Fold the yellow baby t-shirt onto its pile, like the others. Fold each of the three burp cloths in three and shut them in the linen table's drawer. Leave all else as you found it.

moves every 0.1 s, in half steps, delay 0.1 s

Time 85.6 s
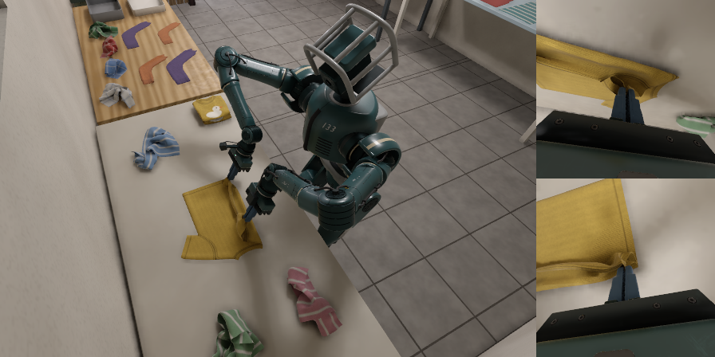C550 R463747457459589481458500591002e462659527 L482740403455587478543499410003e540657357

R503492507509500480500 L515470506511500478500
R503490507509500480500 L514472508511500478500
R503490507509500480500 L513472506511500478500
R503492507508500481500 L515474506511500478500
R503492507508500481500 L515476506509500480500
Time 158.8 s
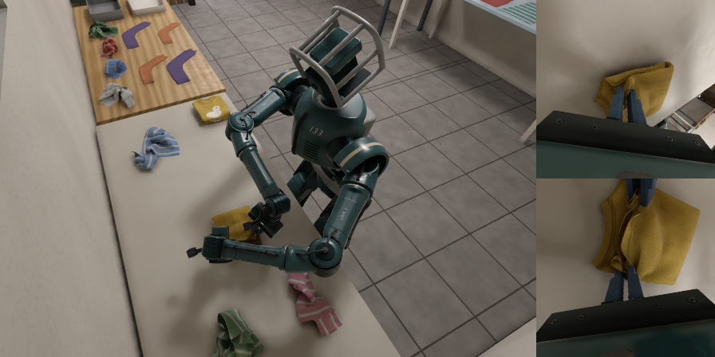C550 R490747395468594513430467564013e477678454 L464747384504585552497448585013e536693344

L501498498
R500496500 L502498497
hold
R500498500 L501498498
R500498500 L501496498
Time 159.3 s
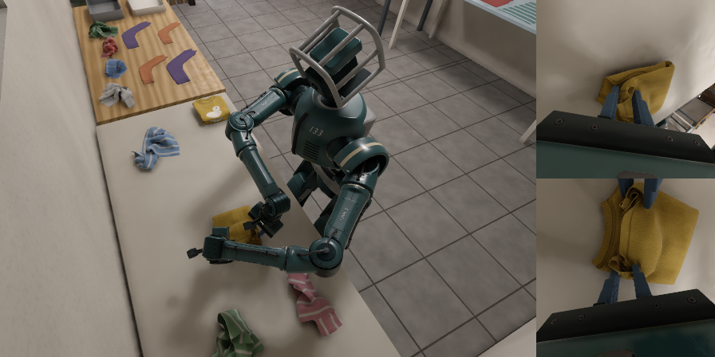C550 R490747395468594513430467564024e477678454 L465747383504585552497448585024e537693343

R500496500 L501494496
R501486498498502499500 L500484490
R503474500496504495500 L497472483
R504466501496504495500 L498464479
R506464502496504495500 L498462479
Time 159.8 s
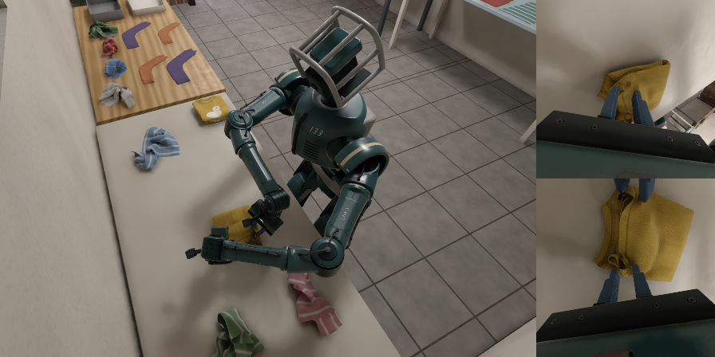C550 R490743395471595512431470566024e476676455 L464743381504585552497448585024e537692343

R506466502493504495500 L494466484496498499500
R505472503493506495503 L491472491491494499503
R503474507492510497500 L491478499486492495500
R504476512490512497505 L493478500483490496503
R499478519490514497500 L493478500482488494500
